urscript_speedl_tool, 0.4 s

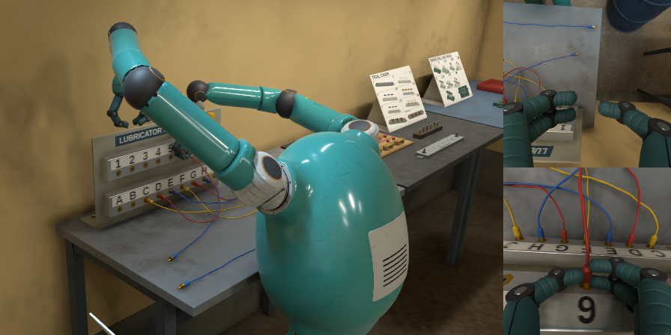R -184 681 1833, -16 98 12, -56 1 -83, 5, tips 0 -12 130, 12 10 130, -12 10 132. L -292 476 1489, 10 99 -9, -66 -1 -75, 24, tips 0 22 129, 12 -20 130, -12 -20 130. Base. Camera 861, 2 36 93, 100 -5 0

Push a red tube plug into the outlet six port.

speedl(in_tool([-0.006, 0.000, 0.000, 0.00, 0.00, 0.00]), a=5) # right
rq_move(255) # right
set_thumb([0.000, -0.012, 0.011]) # right
set_index([0.000, 0.014, 0.008]) # right
set_middle([0.000, 0.014, 0.009]) # right
speedl(in_tool([0.000, 0.000, 0.000, 0.00, 0.00, 0.00]), a=5) # left
rq_move(207) # left
set_thumb([0.000, 0.000, 0.000]) # left
set_index([0.000, 0.000, 0.000]) # left
set_middle([0.000, 0.000, 0.000]) # left
set_base([0.000, 0.000, 0.000])
